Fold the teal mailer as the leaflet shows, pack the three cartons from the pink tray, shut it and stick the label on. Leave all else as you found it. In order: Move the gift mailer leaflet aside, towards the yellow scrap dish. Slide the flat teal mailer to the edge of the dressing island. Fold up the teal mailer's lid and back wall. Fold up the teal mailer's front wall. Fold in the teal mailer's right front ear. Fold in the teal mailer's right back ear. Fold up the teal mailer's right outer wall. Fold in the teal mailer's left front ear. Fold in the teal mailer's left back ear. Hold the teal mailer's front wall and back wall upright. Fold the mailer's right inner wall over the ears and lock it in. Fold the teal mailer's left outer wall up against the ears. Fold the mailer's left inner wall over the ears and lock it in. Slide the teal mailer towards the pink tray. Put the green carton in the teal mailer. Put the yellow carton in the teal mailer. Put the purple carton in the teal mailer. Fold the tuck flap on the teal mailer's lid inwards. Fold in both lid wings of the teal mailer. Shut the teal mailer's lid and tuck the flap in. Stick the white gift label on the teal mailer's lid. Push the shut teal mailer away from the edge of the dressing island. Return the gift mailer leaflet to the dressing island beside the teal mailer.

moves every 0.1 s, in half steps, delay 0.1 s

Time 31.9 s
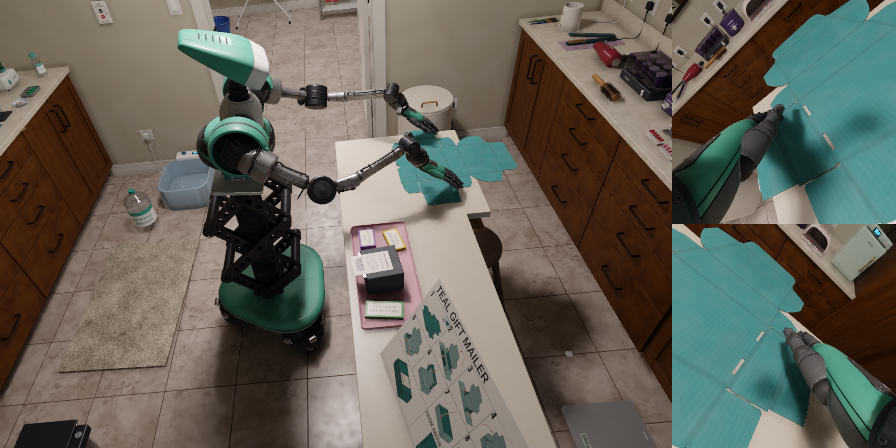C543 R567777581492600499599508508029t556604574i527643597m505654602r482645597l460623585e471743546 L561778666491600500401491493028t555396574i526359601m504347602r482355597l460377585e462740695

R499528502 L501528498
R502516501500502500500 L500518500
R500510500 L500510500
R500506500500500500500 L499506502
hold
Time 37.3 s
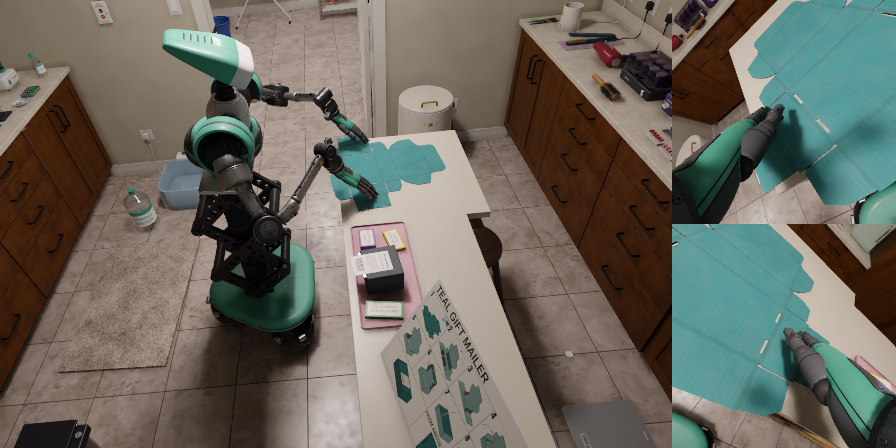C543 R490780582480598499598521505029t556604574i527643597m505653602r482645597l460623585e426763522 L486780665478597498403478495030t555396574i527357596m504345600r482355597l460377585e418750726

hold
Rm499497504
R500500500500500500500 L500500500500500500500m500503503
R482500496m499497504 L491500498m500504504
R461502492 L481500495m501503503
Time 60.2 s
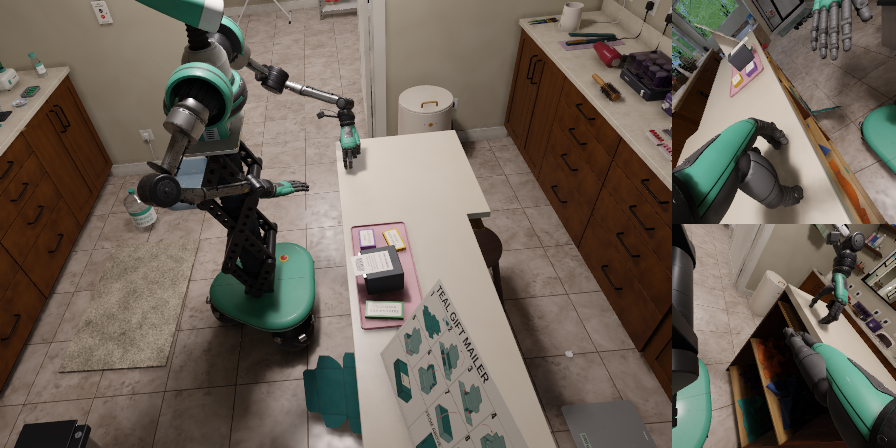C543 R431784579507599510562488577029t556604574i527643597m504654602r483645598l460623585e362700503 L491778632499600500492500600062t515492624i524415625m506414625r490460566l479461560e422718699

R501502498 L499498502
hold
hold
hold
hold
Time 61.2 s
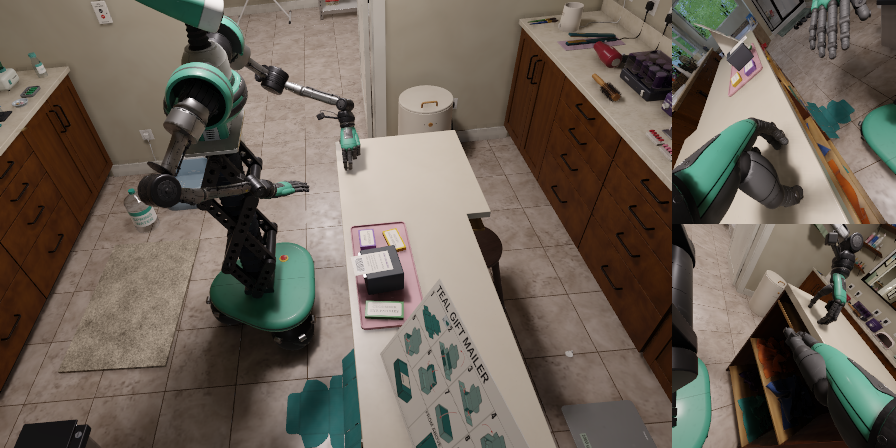C543 R432785579507599510562488577029t556604574i527643597m504654602r483645598l460623585e362700503 L491779632500600499492501600062t515492624i524415625m506415625r490460566l479461560e422719698

L499518502
R502500501 L498520503
hold
Lt499499500m500499501
hold
Li500499500
R501506483496506505500 L499510504t499498500
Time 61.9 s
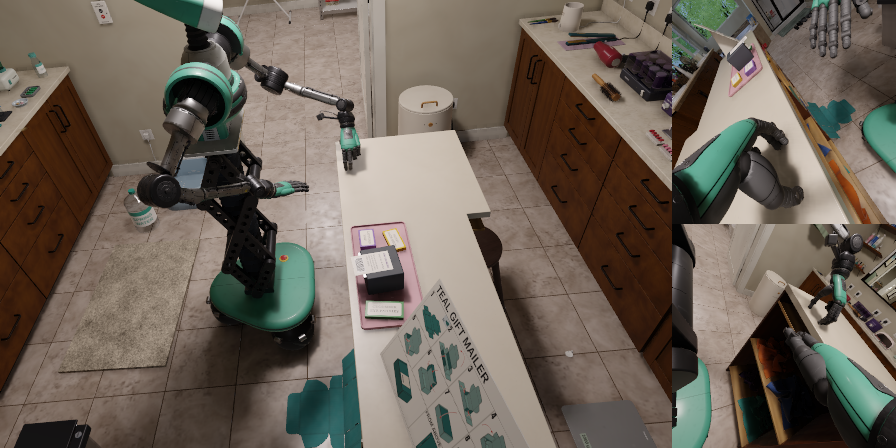C543 R431785579507599510562488577029t556604574i527643597m504654602r483645598l460623585e362700503 L491779632500600499492501600063t515493624i524415625m506415625r490460566l479461560e422719698

R498518453490516513500 L499492504
R494528429485524516500 L499466502m500499501
R492532423482526519500 L501440498
R490534421482526519500 L506432515497492498500t500501500
R490534421482526519500 L518442542492480494500m500501499
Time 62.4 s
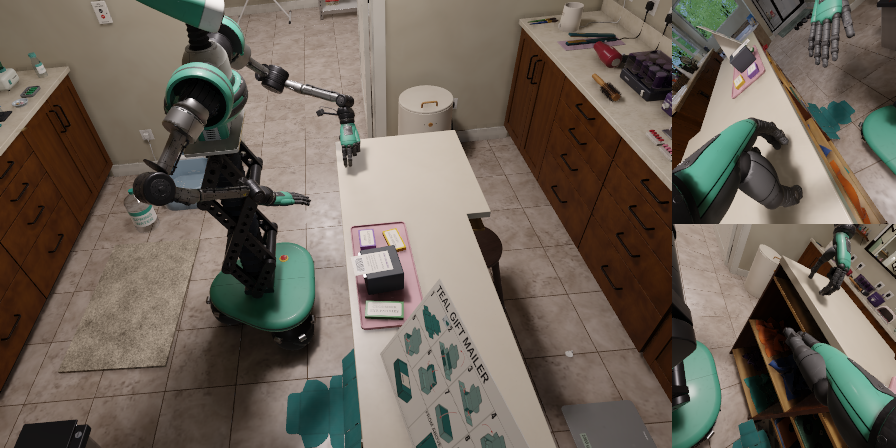C543 R429791562493600498576506565029t556604574i527643597m504654602r483645597l460623585e356699505 L491770633500600499491501600062t515491624i524414625m506414626r490460566l479461560e422717702

R491536424484528521500 L528452562489470491500
R492540428486526522500 L532456570488466493500
R494544432486526522500 L533456571488464493500
R494548432487526523500 L533456569486464492500
R492552435489524524500 L531456567487464490500
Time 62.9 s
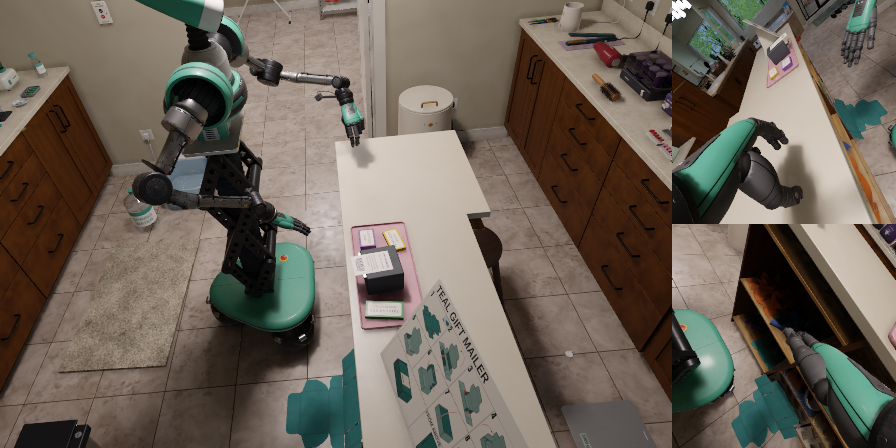C543 R427801545475596490585527545029t556604574i527643597m504654602r483645597l460623585e356702508 L498759648508599491465512593062t514492624i524414625m506415625r490460566l479461560e413715713

R491554440489524524500 L530458569487466490500
R493556444489524524500 L530456569487466490500
R492558445490524525500 L531456567486464492500
R493560447492524527500 L531458567488464493500
R492562448493524525500 L531458567489466491500
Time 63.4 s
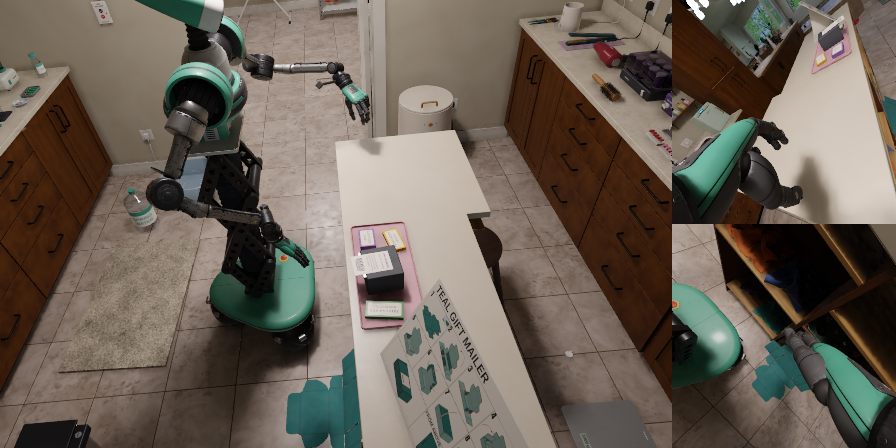C543 R423817528449585491583552521029t556604574i527643597m504654602r483645597l460623585e364711511 L508746667521596483437527573062t514492624i524414625m506415625r490460566l479461560e406712721

R493562447493524525500 L531456567487466490500
R492562445492524524500 L530456566487464490500
R494548459492518519500 L530456566487464490500
R496522479495510509500 L531456567487466490500
R498504496499502502500 L524466554491474493500
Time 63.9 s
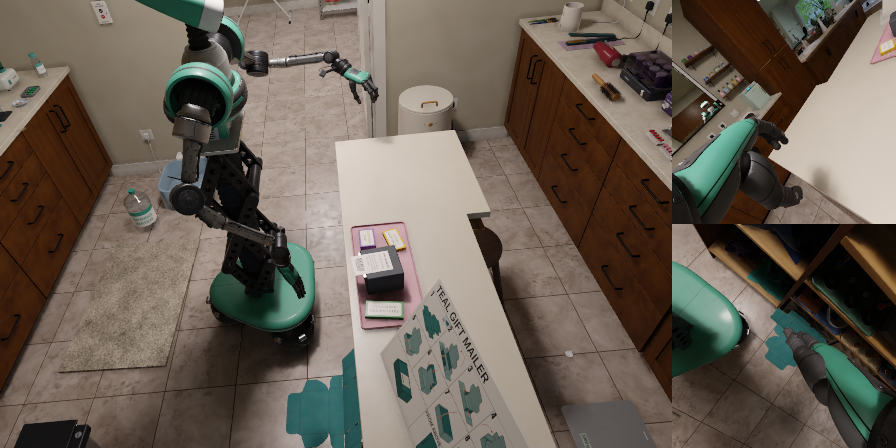C543 R421829518433574497574567504029t556604574i527643597m504654602r483645597l460623585e374719516 L516736682533592481422539550062t514492624i524414625m506415625r490460566l479461560e401710725

L511484529495486496500
L502496507
hold
R501500498
hold
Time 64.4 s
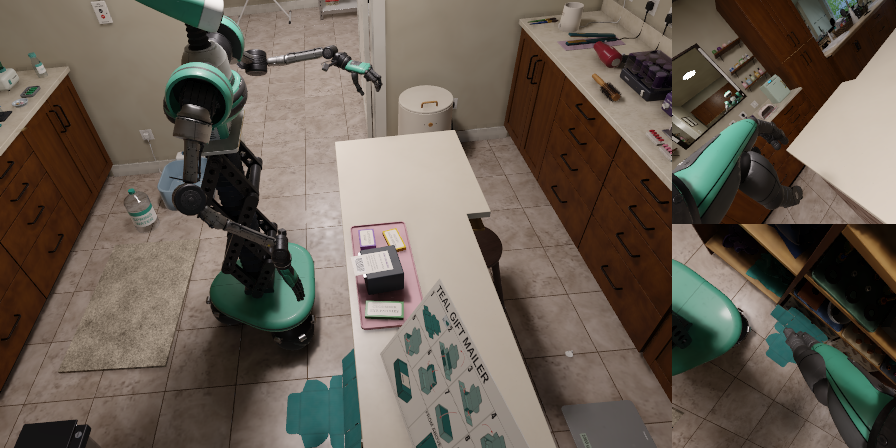C543 R421829518433574497574567504029t556604574i527643597m504654602r483645597l460623585e374719516 L518733687537591481419542541062t514492624i524414625m506415625r490460566l479461560e400710725

hold
R500500500
R500502500
R500506500
R500508500e499510502 L500498500e501504506
R500510500e498514499 Le502508507
R499514502e497516498 Le504512505
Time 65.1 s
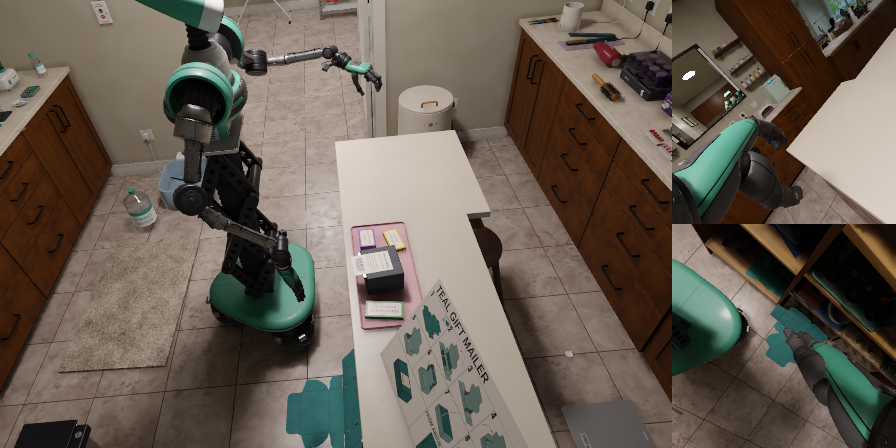C543 R421831517433574496574567504029t556604574i527643597m504654602r483645597l460623585e374721516 L518733687538591481419542541062t514492624i524414625m506415625r490460566l479461560e401711726

R500514500e500516497 L500496500e504512505
R500518500e500518500 Le504512505
R500520500e500522500 Le504516505
R500522500e500522500 Le505518504
R500524500e501524498 L500498500e506520505
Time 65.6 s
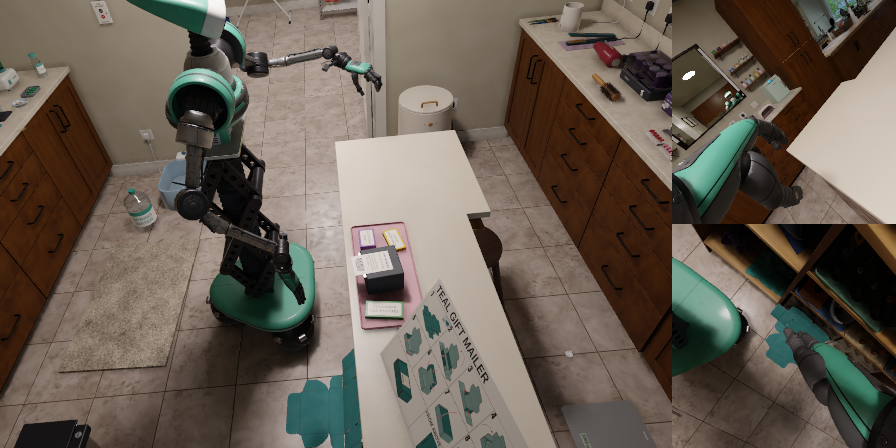C543 R421835518433574496574567504029t556604574i527643597m504654602r483645597l460623585e374726516 L518733687537591481419542541062t514492624i524414625m506415625r490460566l479461560e401715727

R500526500e501526498 Le507520508
R500530500e500530497 Le507522508
R498532499e500532497 L500498500e508524506
R498532499e500532497 Le509526507
R500534500e501534498 Le509526507
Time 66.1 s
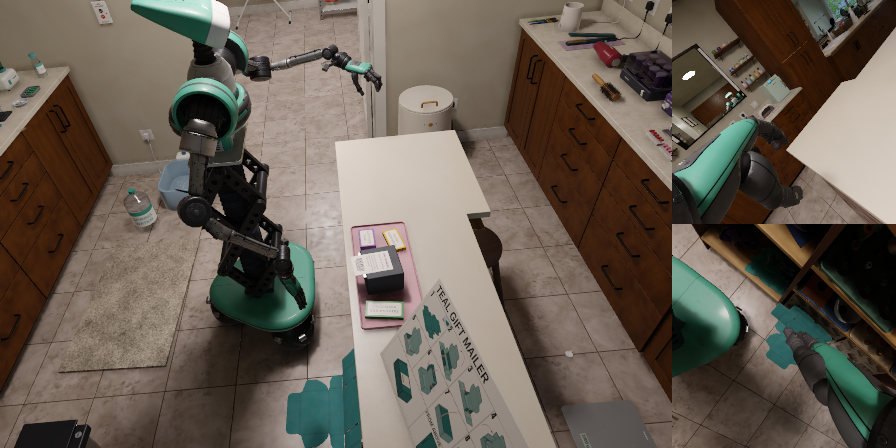C543 R421843518433574496574567504029t556604574i527643597m504654602r483645597l460623585e374734515 L518733687537591481419542541062t514492624i524414625m506415625r490460566l479461560e403720729

R500536500e501536498 Le509526507
R500538500e501538498 L500496500e511528509
R500540500e501540498 Le514530508
R499542502e501542498 Le514532508
R500542500e502542497 Le514532508
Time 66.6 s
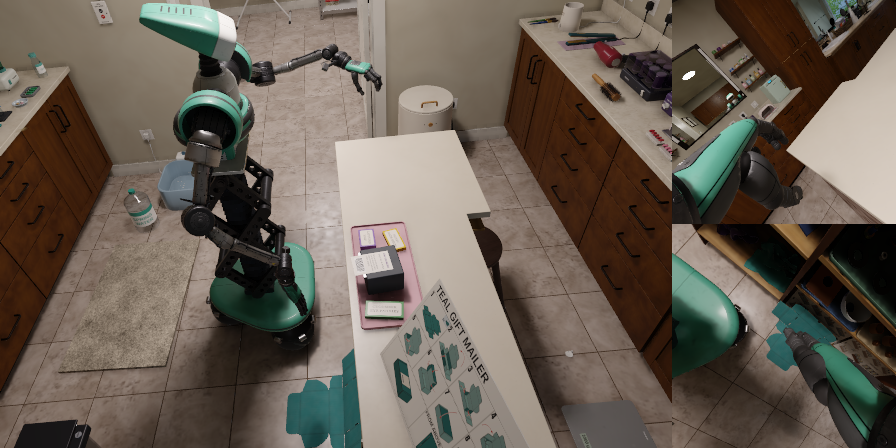C543 R421855518433574496574567504029t556604574i527643597m504654602r483645597l460623585e375744515 L518732687537591481419542541062t514492624i524414625m506415625r490460566l479461560e406728730

R500544500e504542498 Le515532507
R500546500e506542499 Le515530507
R500546500e506542502 L500496500e517528508
R498548499e506542502 Le517530508
R500548500e506544502 Le518530506
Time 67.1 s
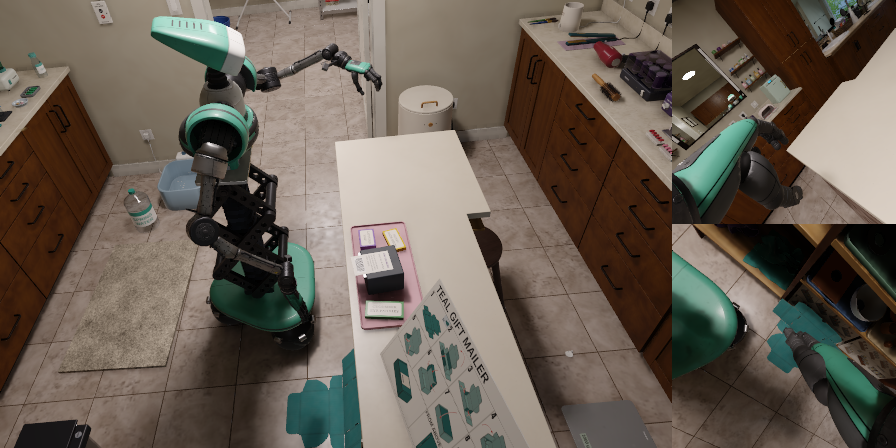C543 R421867517433574496574567504029t556604574i527643597m504654602r483645597l460623585e376755515 L518732687537591481419542541062t514492624i524414625m506415625r490460566l479461560e410736732

R499546502e506542499 Le518530506
R500542500e504540498 Le518530506
R498540499e502538497 Le521530506
R498542499e504540498 Le521530506
R500542500499500502500e504540498 L498498499e522530504
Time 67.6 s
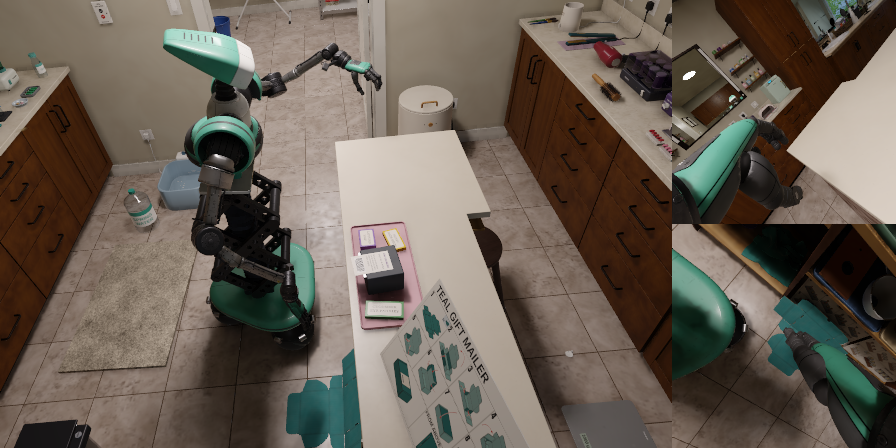C543 R420877518433574496574567504029t556604574i527643597m504654602r483645597l460623585e377765515 L518732687537591481419542542062t514492624i524414625m506415625r490460566l479461560e415743734

R500542500e507540498 Le522530504
R500542500e505538496 Le525530504
R500540500e502538497 Le525530504
R500542500e502538497 Le528530504
R500544500e505540496 Le528530504
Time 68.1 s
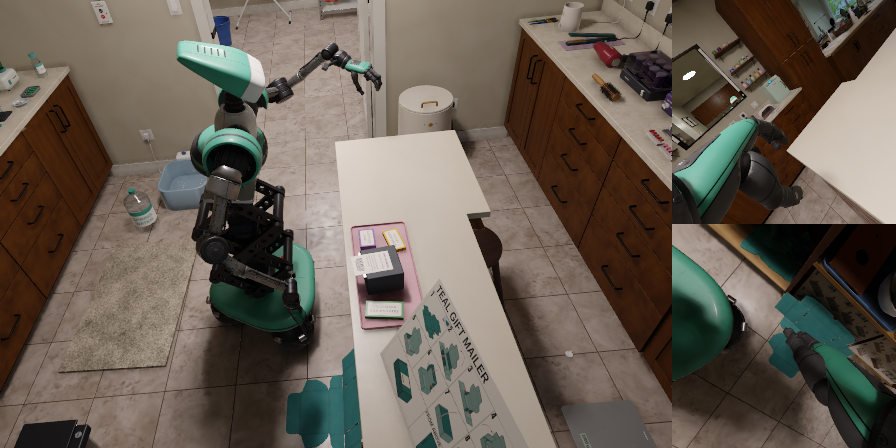C543 R420888518433574496574567504029t556604574i527643597m504654602r483645597l460623585e378775514 L518732687537591482419542542062t514492624i524414625m506415625r490460566l479461560e422751735

R498544499e505540496 Le529532502
R498542499e504538498 Le529530502
R497540500e502536497 Le529528502
R500540500e505538496 Le532528502
R500542500e505538494 Le533530500
